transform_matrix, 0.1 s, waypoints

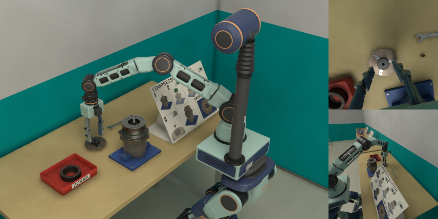R 584 333 64, -1 0 -100, 0 -100 0, 62. Base. Camera -790 1428 1259, 55 -65 -52, -76 -65 1
matrix: 1.000 -0.002 -0.009 0.584 -0.002 -1.000 0.000 0.333 -0.009 0.000 -1.000 0.064; gripper: 0.062
base: 0.000 0.000 0.000

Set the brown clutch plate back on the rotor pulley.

matrix: 1.000 -0.002 -0.001 0.585 -0.002 -1.000 -0.010 0.333 -0.001 0.010 -1.000 0.064
